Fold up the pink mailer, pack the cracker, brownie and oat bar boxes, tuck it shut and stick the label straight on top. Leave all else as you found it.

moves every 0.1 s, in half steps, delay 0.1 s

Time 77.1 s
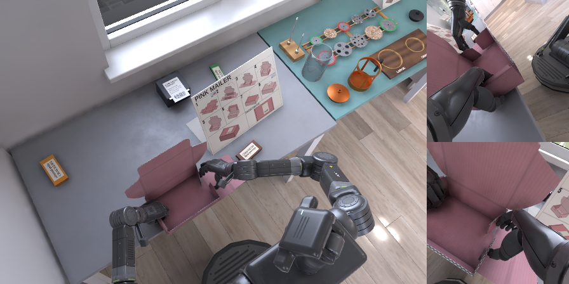C564 R510847371475594478433499574060t514509624i520584625m504584625r487585621l473587609e618817374 L463857336501600501416501446008t516464623i521442623m505438623r487440622l473437609e451804250

R467496441t503502500
R483462468 Li501484504
R496426505501500502500 Lt500497499m499495503
R516418528509502507500
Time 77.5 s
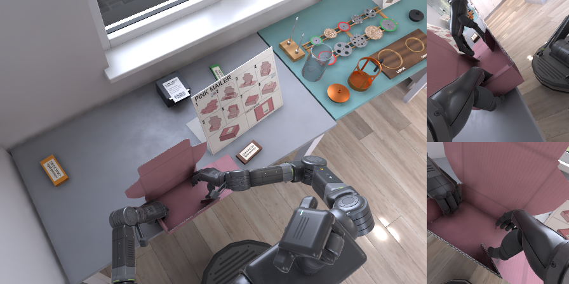C564 R504843362474594479433498574058t516511624i521584625m504584625r487585621l473587609e609819372 L463857336501600501416501446008t516463623i521442623m505438624r487440622l473437609e451805250

R542436531513504511500t501497500i500502500m500502500r500502500l500501500 Li500484504
R570456528519504517500t499495500i500503500m500503500r500503500l500503500e583488511 Lm500496503
R589470529524506521500t499497500i500501500m500502500r500502500l500501500e614490500 Li500483504m500496503
R600480524528508523500t499496500i500503500m500503500r500503500l500502500e633490486
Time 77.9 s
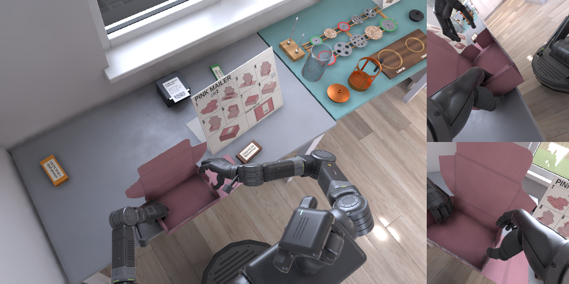C564 R514830368465593490435484575063t516508624i521587625m504586625r487587621l473589609e616815376 L463857336501600501416501446008t516463623i521441623m504438624r487440622l473437609e451805250

R600486520528508523500t499497500l500502499
R591500511528506523500m500502500 Lt500498499i501483504
R580516506529506522500
R574540503529508522500l499503499
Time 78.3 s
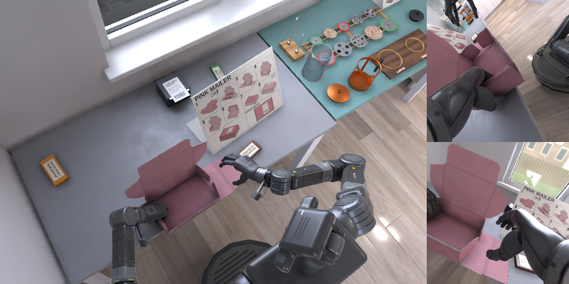C564 R533828372450586510444459572069t515505624i521589625m504589625r487589621l473588609e643813371 L463857336501600501416501446009t516463623i521441623m505438624r487440622l473437609e451805249

R567560500529508522500
R554578496528506520500e572508418
R536586495527504519500e542520426 Lm500496502
R520596498523502515500e515532435 Li501482503
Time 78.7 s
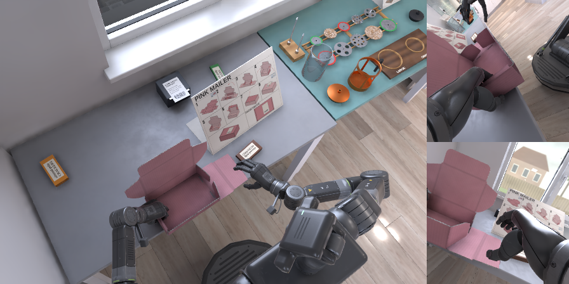C564 R545839372439573529455437564069t515505624i521589625m504589625r487589621l473589609e662813356 L463857336501600501416501445009t516463623i521441623m505438624r487440622l473437609e451804250

R508596502516500511500e497536448
R502564503509500507500 Lm500497502
R499526503 Li501483504
Li501484504
